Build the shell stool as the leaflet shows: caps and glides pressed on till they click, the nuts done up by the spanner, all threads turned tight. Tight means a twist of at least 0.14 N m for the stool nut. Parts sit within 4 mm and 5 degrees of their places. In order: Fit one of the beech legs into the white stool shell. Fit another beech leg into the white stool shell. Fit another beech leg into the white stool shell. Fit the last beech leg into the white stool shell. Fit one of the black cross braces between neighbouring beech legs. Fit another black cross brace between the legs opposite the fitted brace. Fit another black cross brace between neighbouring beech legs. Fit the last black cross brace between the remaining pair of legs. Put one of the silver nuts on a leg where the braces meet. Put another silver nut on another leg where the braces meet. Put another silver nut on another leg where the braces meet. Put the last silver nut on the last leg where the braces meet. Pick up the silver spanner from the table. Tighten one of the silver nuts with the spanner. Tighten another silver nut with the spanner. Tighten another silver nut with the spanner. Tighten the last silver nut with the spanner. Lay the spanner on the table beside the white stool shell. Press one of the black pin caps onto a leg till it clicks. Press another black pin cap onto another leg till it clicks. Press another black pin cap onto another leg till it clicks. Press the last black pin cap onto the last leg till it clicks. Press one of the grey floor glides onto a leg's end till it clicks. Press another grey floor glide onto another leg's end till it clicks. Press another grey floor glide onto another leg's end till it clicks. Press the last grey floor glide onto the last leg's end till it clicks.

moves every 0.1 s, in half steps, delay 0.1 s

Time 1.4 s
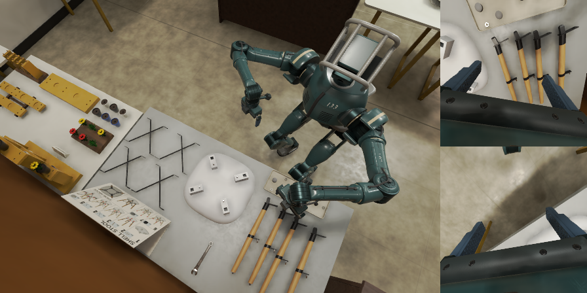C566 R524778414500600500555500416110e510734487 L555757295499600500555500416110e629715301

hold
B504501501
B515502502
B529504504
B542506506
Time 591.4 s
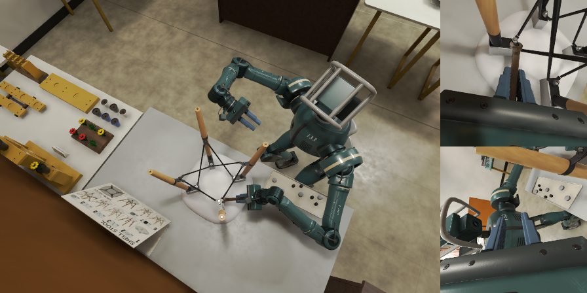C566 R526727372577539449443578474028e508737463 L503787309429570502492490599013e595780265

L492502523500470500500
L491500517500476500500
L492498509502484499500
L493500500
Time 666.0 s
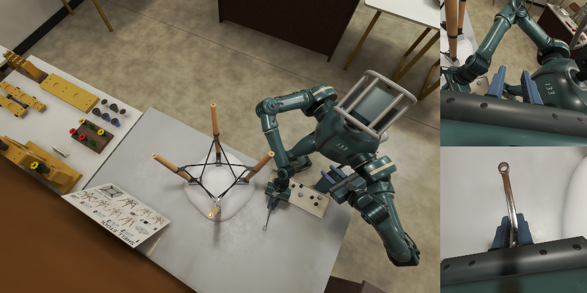C566 R544806296473580446410499543013e542739393 L588721322462546580586484549029e653749249

R497558490
R500534500
hold
hold
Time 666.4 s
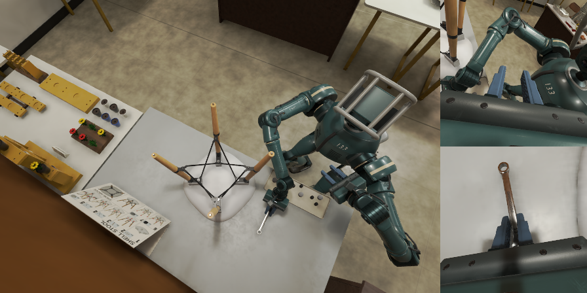C566 R543816294472582450413500549013e542744390 L588721322462546580586484549029e653749249

hold
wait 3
R497500499
hold
hold
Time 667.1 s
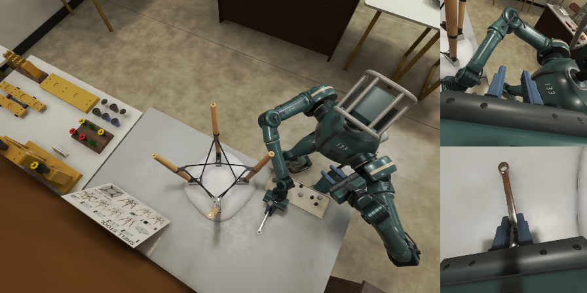C566 R542816294472582451413500549013e542744390 L588721322462546580586484549029e653749249

hold
R501502502
R501506502
R500510500
R500512500
R500510500
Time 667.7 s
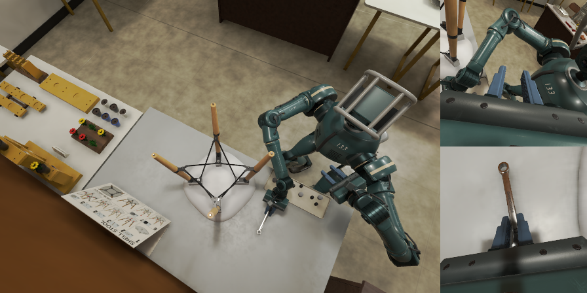C566 R543817294472582451413500549013e542745390 L588721322462546580586484549029e653749249

R500510500
R500512500
R500512500
R500510500
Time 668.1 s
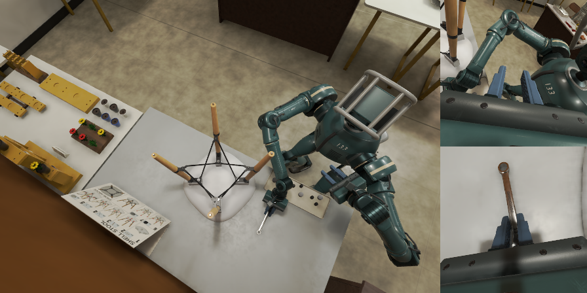C566 R543820294472582450413500549013e542746389 L588721322462546580586484549029e653749249

R500500500
hold
hold
hold
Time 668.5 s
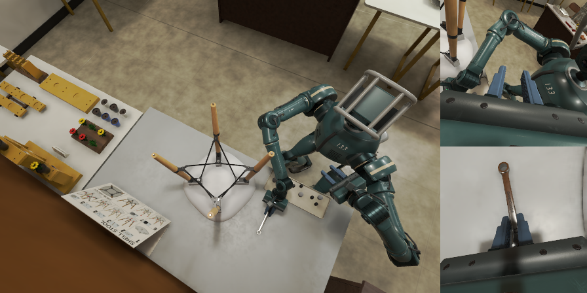C566 R543820294472582450413500549013e542746389 L588721322462546580586484549029e653749249

hold
hold
R500500500500500500514
hold
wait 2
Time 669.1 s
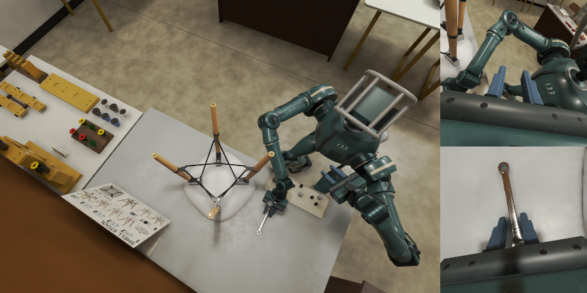C566 R543820294472582450413500549027e542746389 L588721322462546580586484549029e653749249

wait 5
R500502500
hold
hold
R502474503
R507448508499500498503
R519438510501494497500
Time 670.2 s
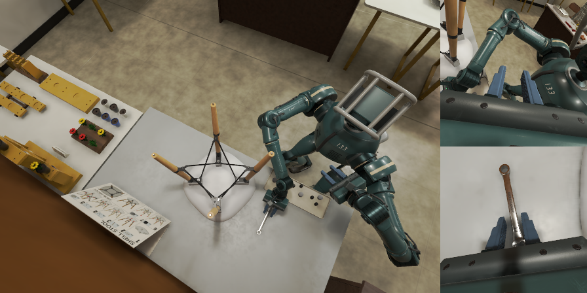C566 R543814295472582450413501549030e542743391 L588721322462546580586484549029e653749249

R535446510501484497500
R566470506501468497500
R596496507501452495500
R613502511499442494500e493506511
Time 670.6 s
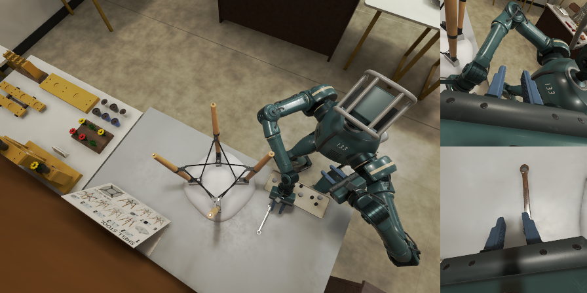C566 R557807297487583446404503528030e541740394 L588721322462546580586484549029e653749249

R620498516494438494500e491508512
R624496519491438496500e492512507
R623496522487440498500
R616498526484444500500
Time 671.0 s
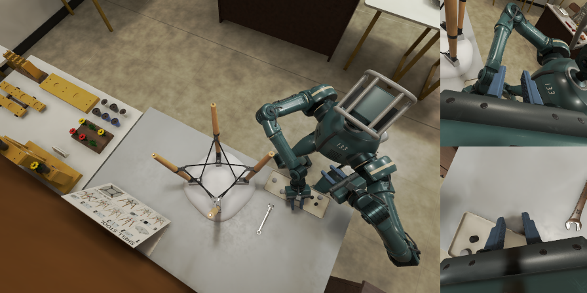C566 R584806301516579441402505481030e539742396 L588721322462546580586484549029e653749249

R606496524484450500500
R585498520484460500500
R566498518488470500500e504508491
R535498510493484500500
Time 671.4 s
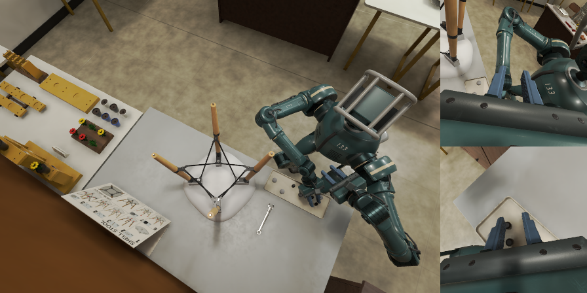C566 R603806306534572440413501452030e539746395 L588721322462546580586484549029e653749249

hold
hold
hold
R502514499
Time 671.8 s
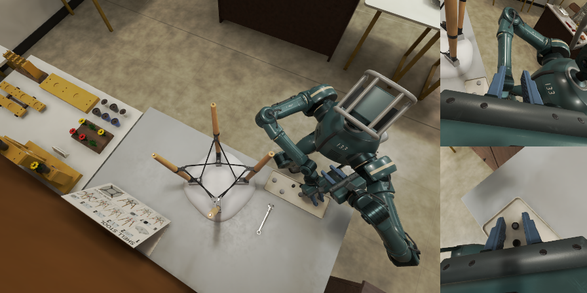C566 R605805306536571440414500450030e539746395 L588721322462546580586484549029e653749249

R504530500
R506542499
R505548497501500502500
R503540498
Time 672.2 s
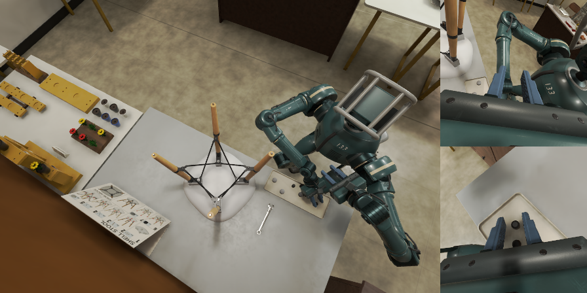C566 R606814305535572440414500450030e539752392 L588721322462546580586484549029e653749249

R502526496
R503512498
R500504500
hold
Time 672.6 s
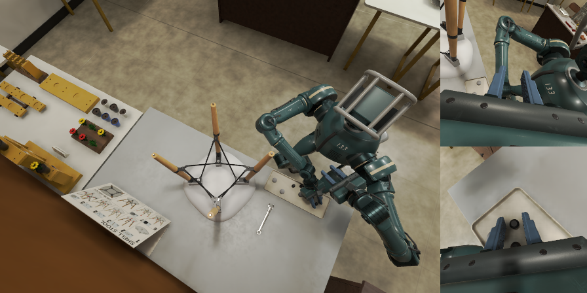C566 R607817305535572440414500450030e540755391 L588721322462546580586484549029e653749249

R500500500500500500469
hold
hold
hold
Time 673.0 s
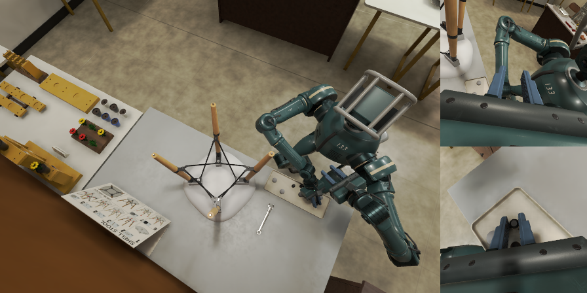C566 R606817305535572440414500450015e540755391 L588721322462546580586484549029e653749249

hold
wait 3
R500472500e500472504
R497444502500502500500e502454508
R475428512502506499500e493444532
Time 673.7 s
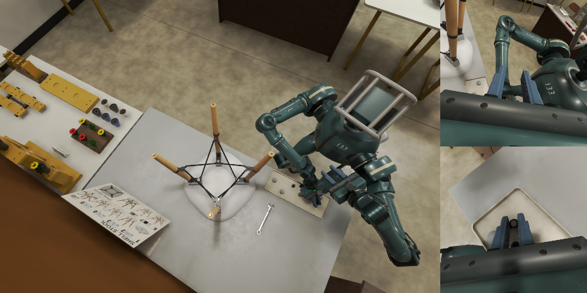C566 R606813305535572440413500450015e540749392 L588721322462546580586484549029e653749249

R449426524502510499500
R427430537502516499500
R413438545503520501500
R408440548504520500500
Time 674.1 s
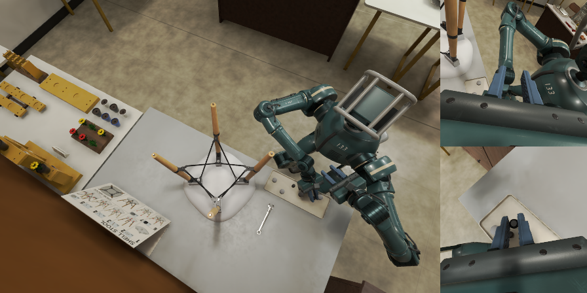C566 R594798311529573438409501459015e535740408 L588721322462546580586484549029e653749249

R408438548504522500500
R411438549503522501500e494472591
R409438550503522501500e501474590
R410438552503522501500
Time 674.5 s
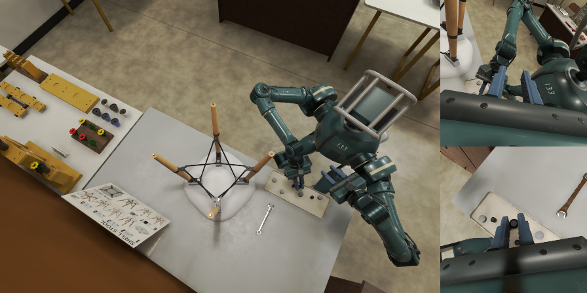C566 R574784322518574435403501474015e534734429 L588721322462546580586484549029e653749249

R413440553503522501500
R412440555503522501500
R410442556502522503500
R410442556502522503500
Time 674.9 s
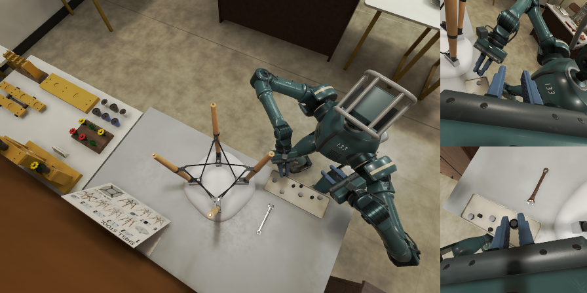C566 R554771335507575434400501491015e536733446 L588721322462546580586484549029e653749249

R410440552501520502500
R407438539500520500500e514492536
R406434524498520501500e512486516
R413434501497518502500e504484491
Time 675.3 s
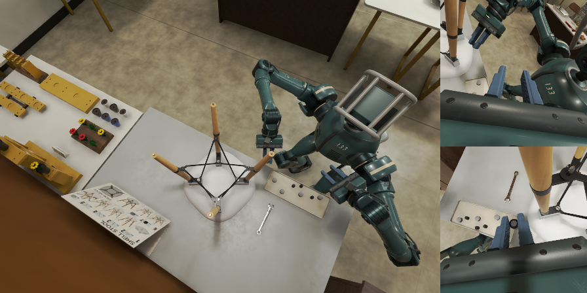C566 R534757345496575434400500507015e539731454 L588721322462546580586484549029e653749249

R424438479494514501500e497484471
R443448468492510502500e497484463
R461462469494508501500e499484466
R479478480e500490479
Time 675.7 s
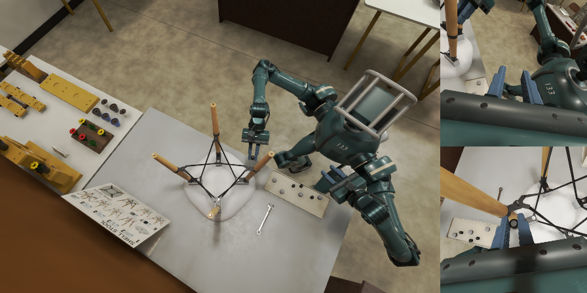C566 R519745341489572432401500516015e538728447 L588721322462546580586484549029e653749249

Re499498494
R500500500498500501500
hold
R501502497
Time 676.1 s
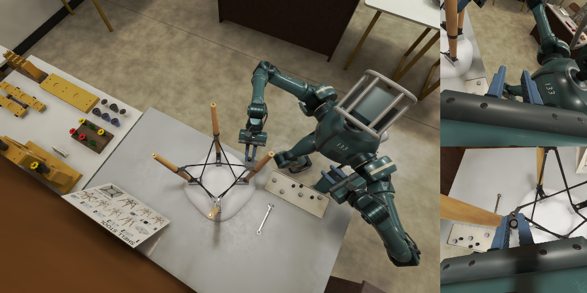C566 R517743339488572431401500517015e538728446 L588721322462546580586484549029e653749249

R498506489
R497508479
R496512470503500501500
R496514465
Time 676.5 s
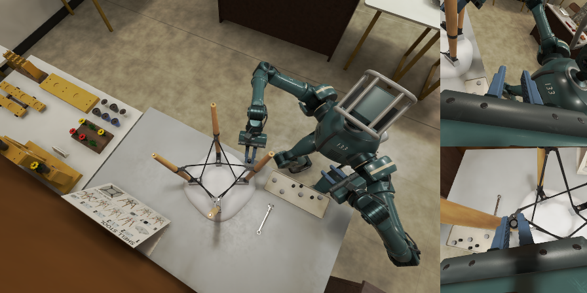C566 R517744336488572431401500517015e537727442 L588721322462546580586484549029e653749249

R498516476
R499516491
R500512500
R501510502
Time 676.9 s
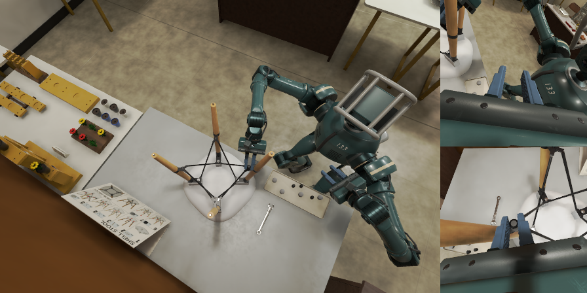C566 R516748332488572432401499517015e537728440 L588721322462546580586484549029e653749249

R500512500
R500512500
R500508500
hold
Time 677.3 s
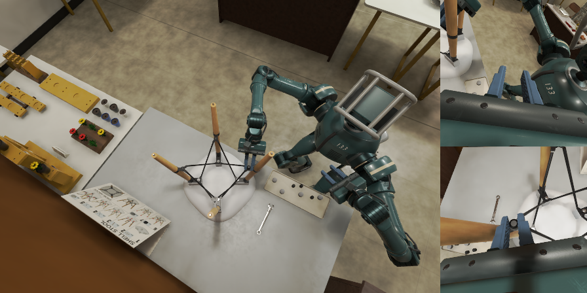C566 R516749332487572432401499517015e536729441 L588721322462546580586484549029e653749249

hold
R500514500
R500520500502498499500
R500522500
R501522497
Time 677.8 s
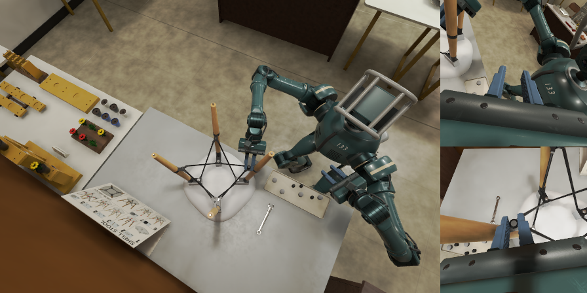C566 R516750332487571431401499517015e536730441 L588721322462546580586484549029e653749249

R501522497
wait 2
R500516500502500499500
R500508500
R500502500502500499500
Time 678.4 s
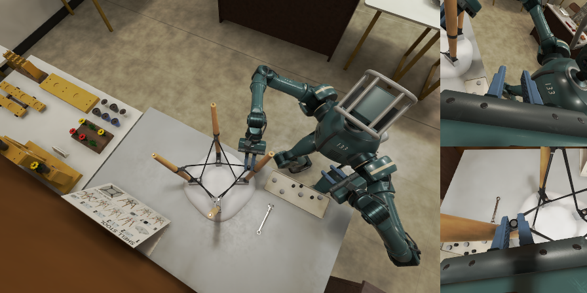C566 R516750332487571430401499517015e536730442 L588721322462546580586484549029e653749249

R500498500
R500496500
hold
hold
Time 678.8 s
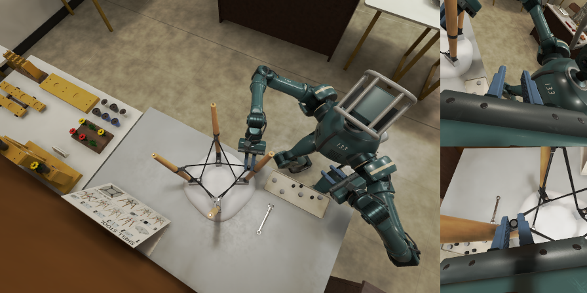C566 R516750332488571431401499517015e536730441 L588721322462546580586484549029e653749249

R500500500500500500510
R500502500
R500504500
hold
hold
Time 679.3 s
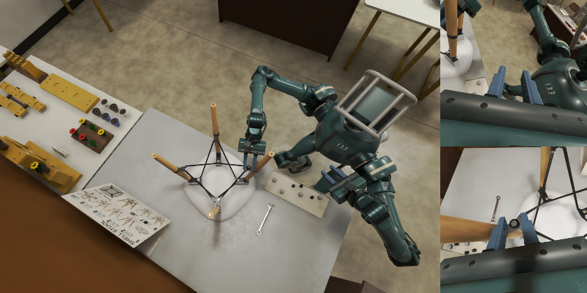C566 R516750332488571431401499517025e536730441 L588721322462546580586484549029e653749249

hold
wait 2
R501474506
R505452516500498500505
R518458531501494502500
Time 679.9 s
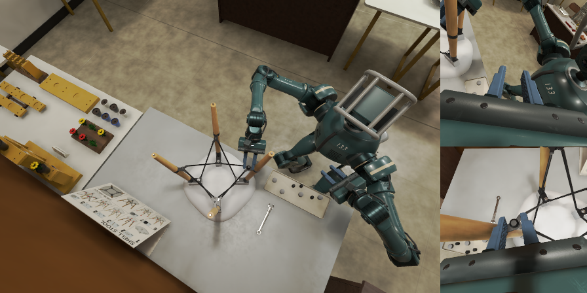C566 R517745333488571431401499516027e537728442 L588721322462546580586484549029e653749249

R530482545504486502500
R554514554507476500500
R577546553510466501500e505522553
R591560531508460502500
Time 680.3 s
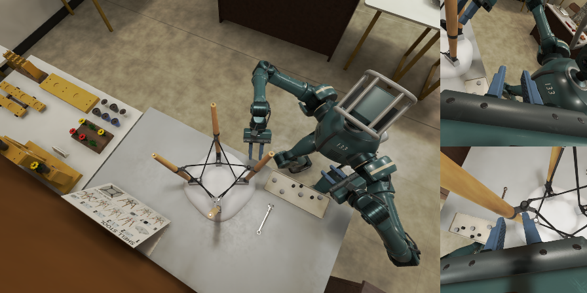C566 R528747344498574433400497499030e538731451 L588721322462546580586484549029e653749249

R599564503505460501500
R600564477502462499500
R598560462501464497500
R599562459501466497500
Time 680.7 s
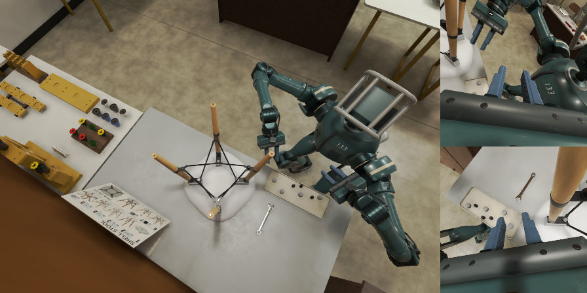C566 R550761341517576437405497470030e535736448 L588721322462546580586484549029e653749249

R595566461498468497500
R592568463498470497500e485518449
R590572464498472497500
R586574462499474498500
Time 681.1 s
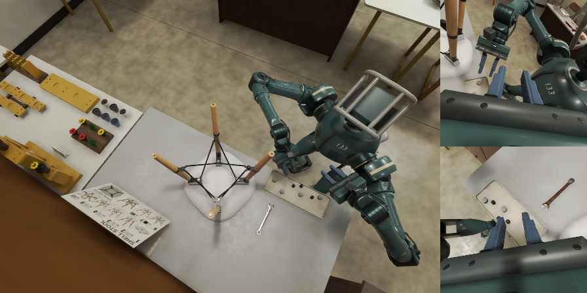C566 R570775333533575442414499449030e532740436 L588721322462546580586484549029e653749249

R582576458498476497500
R580576454498480497500
R576576456498482497500
R573574458499484498500
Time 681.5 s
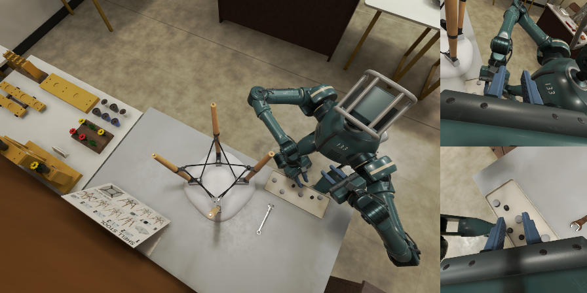C566 R589792323544573448424500436030e531747419 L588721322462546580586484549029e653749249

R563570461499486498500
R550558467499490498500e514524439
R537544476499492498500
R521522488
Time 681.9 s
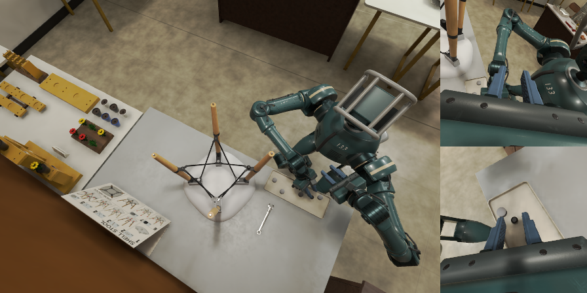C566 R600805316550572452430501429030e533753405 L588721322462546580586484549029e653749249

hold
hold
hold
hold
R502514499
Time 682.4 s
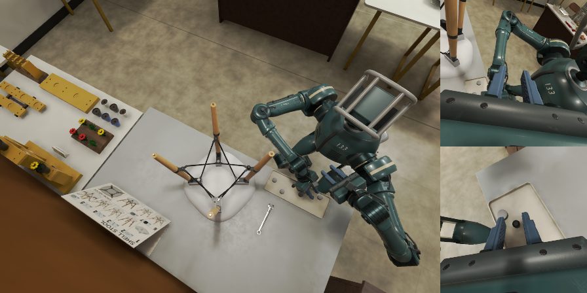C566 R601806315550572452430501429030e534754404 L588721322462546580586484549029e653749249

R503528498
R507540496
R507546496498500501500
R507538496
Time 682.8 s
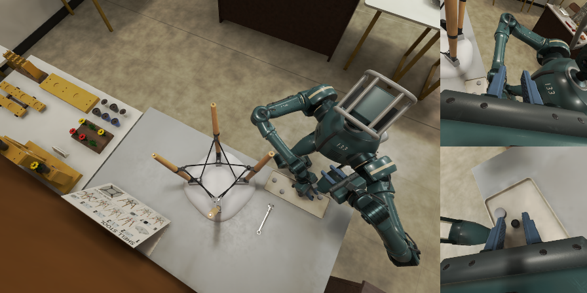C566 R602814315550572451430500429030e534758402 L588721322462546580586484549029e653749249

R505524497
R502512499
hold
hold
